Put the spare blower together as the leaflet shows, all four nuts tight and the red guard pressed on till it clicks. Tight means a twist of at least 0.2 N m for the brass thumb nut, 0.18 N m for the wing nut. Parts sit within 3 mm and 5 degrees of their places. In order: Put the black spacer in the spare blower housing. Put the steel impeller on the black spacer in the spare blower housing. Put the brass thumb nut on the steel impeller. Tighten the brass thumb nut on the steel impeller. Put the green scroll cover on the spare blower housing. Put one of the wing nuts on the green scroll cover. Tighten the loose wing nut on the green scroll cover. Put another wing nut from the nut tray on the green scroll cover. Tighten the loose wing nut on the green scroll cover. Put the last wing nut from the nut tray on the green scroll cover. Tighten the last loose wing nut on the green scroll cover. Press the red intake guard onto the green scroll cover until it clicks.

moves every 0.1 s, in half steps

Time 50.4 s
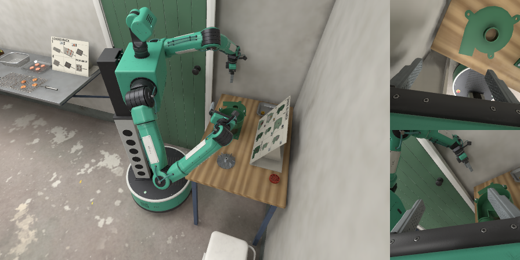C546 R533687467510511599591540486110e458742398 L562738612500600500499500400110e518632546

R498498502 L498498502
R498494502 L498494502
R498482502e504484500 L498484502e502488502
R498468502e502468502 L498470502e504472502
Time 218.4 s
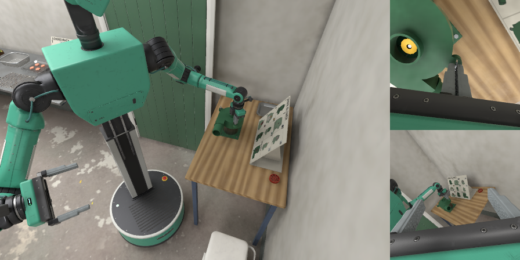C546 R423636326586511550542540418110e323692345 L561750504500600500532500405003e478688545

hold
hold
hold
L497498501498544499500
L499498502499588497500
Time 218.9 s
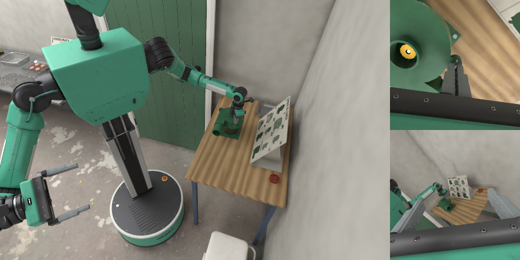C546 R423636326586511550542540418110e323691345 L561750504500600499512499401003e478686547

L498498504501606498500
L498498504501598498500
L499498502501562498500
hold
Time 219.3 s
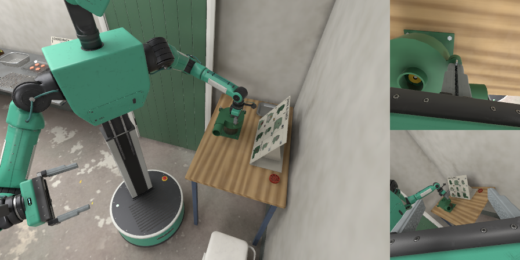C546 R423636326586511550542540418110e323691345 L561750504500600500456500410003e485675554

hold
hold
L499498502500500500528
hold
hold
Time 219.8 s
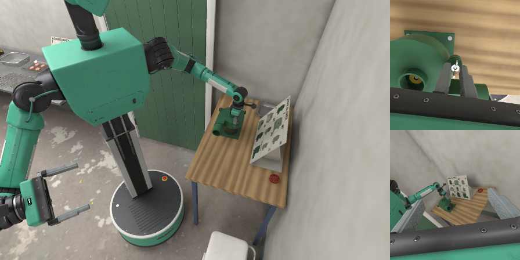C546 R423636326586511550542540418110e323691345 L561750504500600500456500410027e485675554

L497498501
hold
hold
L505500494498498499500
L519502478498492499500
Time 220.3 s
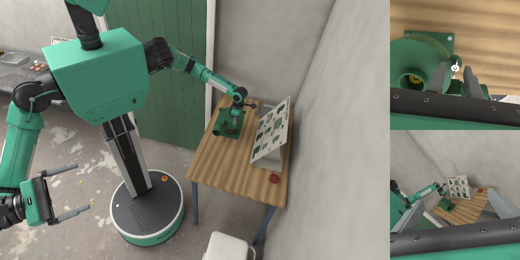C546 R423636326586511550542540418110e323691345 L561750504500600500456500410031e485675554

L523504467500486500500
L513502464500486500500
L493500468500486500500
L479498474500486500500
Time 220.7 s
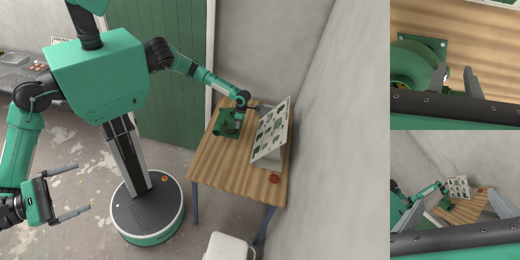C546 R423636326586511550542540418110e323691345 L564751497500600500466500406031e489679549

L467498486498486499500
L458498500498486499500
L458498513500486500500
L465498523500486500500
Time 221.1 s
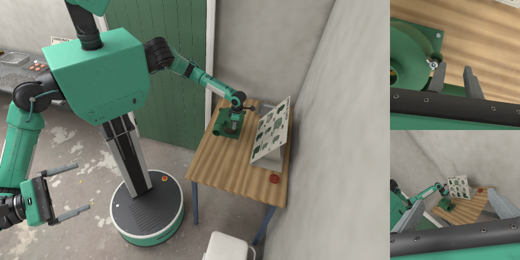C546 R423636326586511550542540418110e323691345 L557751496500600500476500403031e482681550

L481498531500486500500
L497500534499486502500
L514500531499486502500
L528500525502484501500
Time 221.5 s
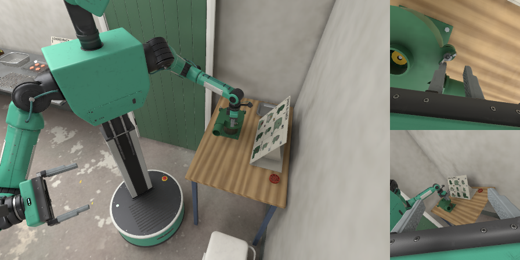C546 R422636326586511550542540418110e323691345 L556751502500600499486499401030e478681551

L539500512502484501500
L547498500500486500500
L544498488501488498500
L530498475501486498500
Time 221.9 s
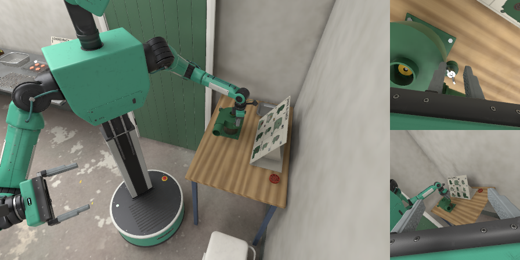C546 R423636326586511550542540418110e323691345 L565751502500600500496500400031e485683548

L511498468500486500500
L496496467498486499500
L480496473498486499500
L465496481500486500500
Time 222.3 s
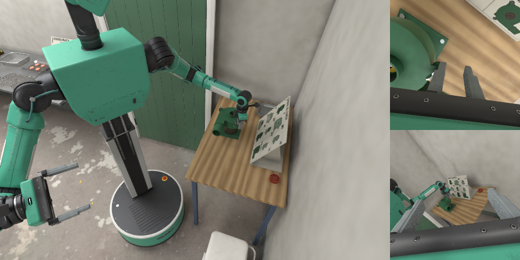C546 R423636327586511550542540418110e323691345 L565751496500600500507500400031e486686544

L457498492500486500500
L458498504500486500500
L467498517500486500500
L481500531500486500500
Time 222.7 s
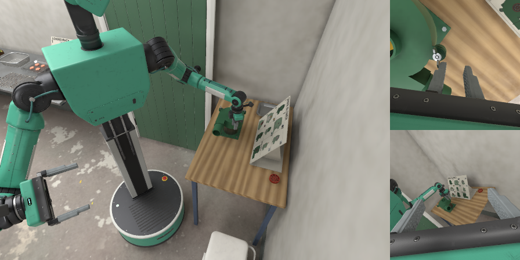C546 R422636326586511550542540418110e323691345 L558751496500600500517500402030e478688545

L496500536500486500500
L510500534499486502500
L526500528499486502500
L541500522500486500500
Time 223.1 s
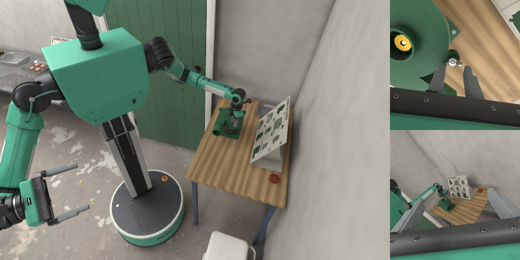C546 R422636326586511550542540418110e323691345 L559751502500600499527499404030e477688545

L547498509501486498500
L540498495500486500500
L527500482500486500500
L514498471500486500500
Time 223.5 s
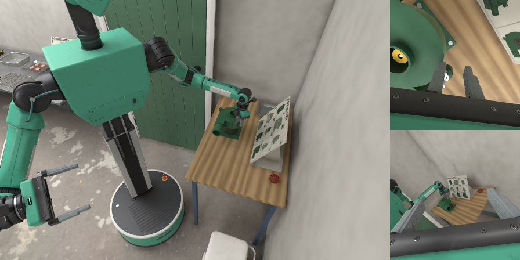C546 R423636327586511550542540418110e323691345 L568751502500600500538500407031e483690542

L499496466501486498500
L481496466501486498500
L466498474500486500500
L459498484498486499500e471508499
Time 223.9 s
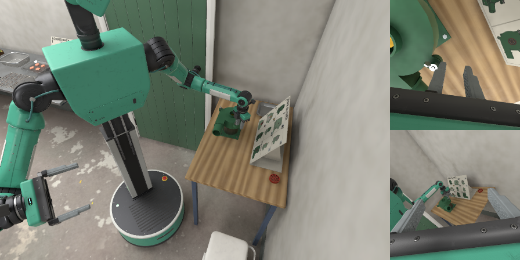C546 R423636326586511550542540418110e323691345 L565751496500600500547500412031e482693538

L461498499498486499500
L467498517500486500500
L479500530499486502500
L492500536499486502500
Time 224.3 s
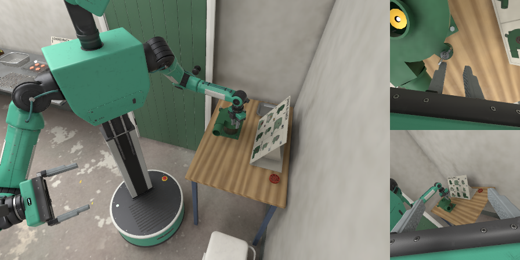C546 R423636326586511550542540418110e323691345 L559751498500600500556499417030e475693540

L509500537500486500500
L527500535500486500500
L537498529500486500500
L540498517500486500500
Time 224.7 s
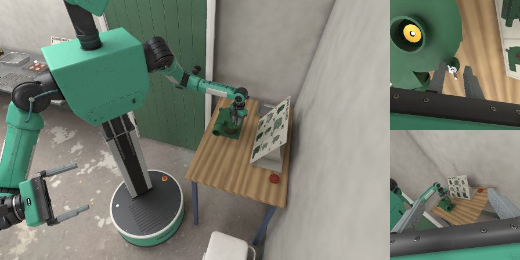C546 R422636326586511550542540418110e323691345 L563751505500600499564499423031e477693539

L536500500500486500500
L529498481500486500500
L517498470501486498500
L501496465501486498500
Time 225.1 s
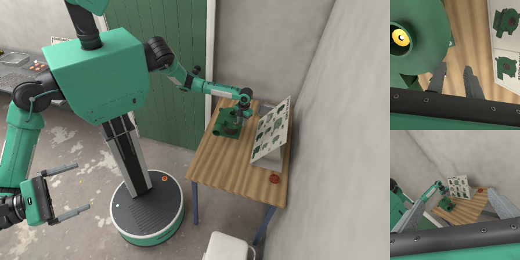C546 R423636327586511550542540418110e323691345 L570751502500600499572500431031e482695535

L485498466500486500500
L470498470500486500500
L463498480500486500500
L461498497500486500500
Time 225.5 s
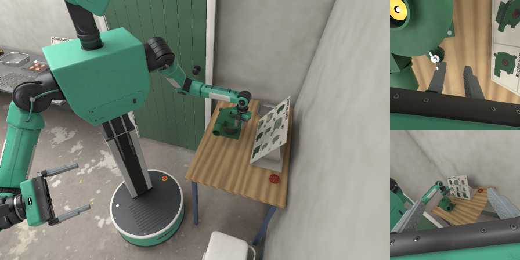C546 R423636326586511550542540418110e323691345 L565751496500600500579500439030e479698532

L469498514500486500500
L476498526500486500500
L489500537499486502500
L505500545499486502500
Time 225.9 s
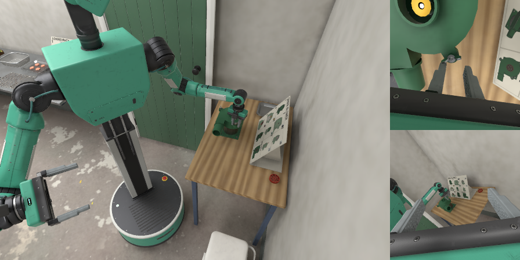C546 R423636326586511550542540418110e323691345 L561751500500600500585500447030e473699533

L519500543500486500500
L529500536500486500500
L526492524501490498500
L513480511503494499500
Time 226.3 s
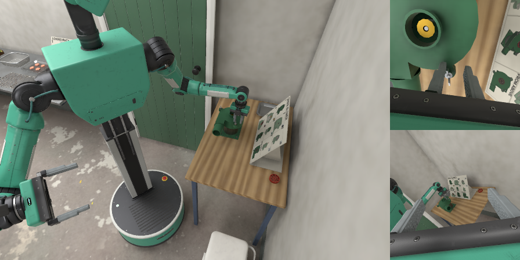C546 R423636326586511550542540418110e323691345 L566751507500600499589499455031e475699533

L493476497e500494509
L469484481500500500500
L466498479
L479516488
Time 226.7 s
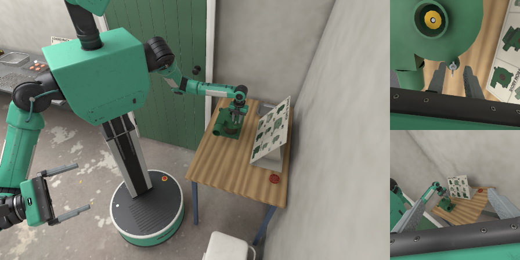C546 R423636326586511550542540418110e323691345 L562748505500600500590500456031e473699534

L495524497
L500524500
L500516500
hold
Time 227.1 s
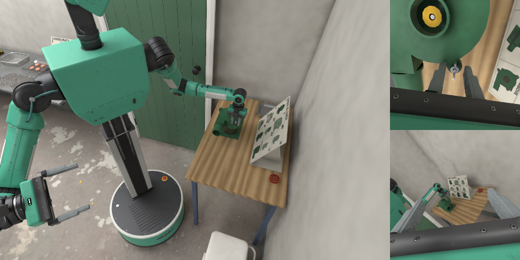C546 R423636326586511550542540418110e323691345 L561753504500600500590500456031e472700532

L497500501
hold
hold
L499498502500500500470
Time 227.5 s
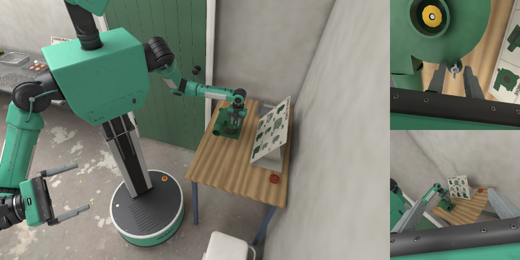C546 R423636326586511550542540418110e323691345 L561753504500600500590500456031e472700532

hold
hold
hold
L500498500500520500500
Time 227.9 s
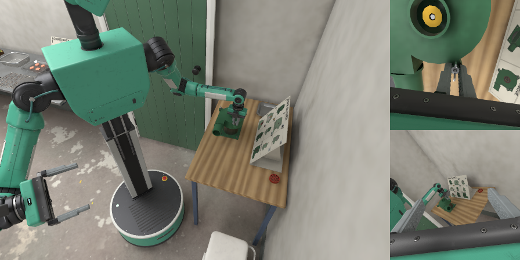C546 R423636326586511550542540418110e323691345 L561753504500600500590500456013e472700532

L499498502498554499500
L499498502499580497500
L499498502501588498500
L499498502501590498500
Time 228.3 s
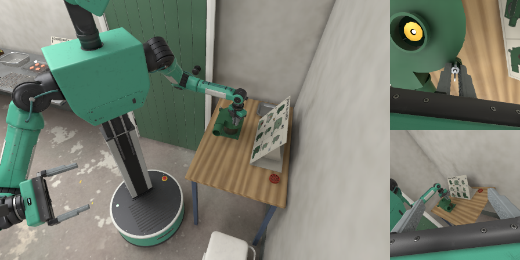C546 R422636326586511550542540418110e323691345 L561753504500600500557500418013e475693541

L499498502500588500500
L499498502498588499500
L499498502498588499500
L499498502501582498500
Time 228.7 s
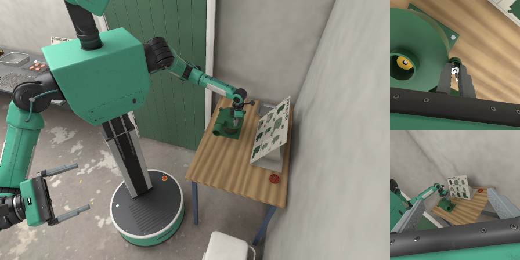C546 R423636326586511550542540418110e323691345 L561753504500600499496499400013e481682549

L499498502501568498500
L499498502501560498500
L499498502498558499500
L499498502498548499500
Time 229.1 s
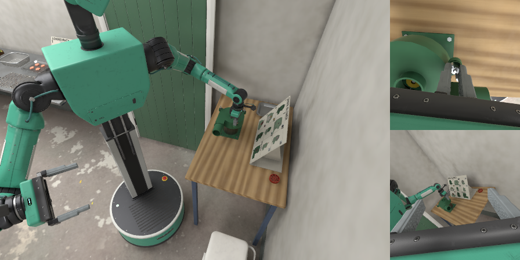C546 R423636326586511550542540418110e323691345 L561753504500600500451500413013e486675554

L499498502500534500500
L499498502500524500500
L499498502500500500500
hold
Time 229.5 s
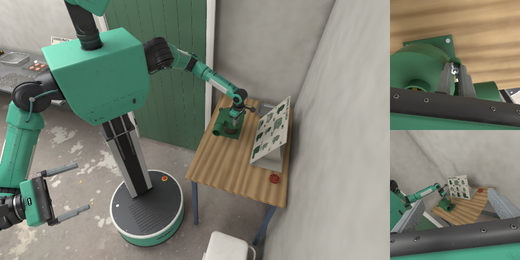C546 R423636326586511550542540418110e323691345 L561753504500600500439500421013e487673555

hold
hold
hold
L497498501500500500540
L497498501500500500540
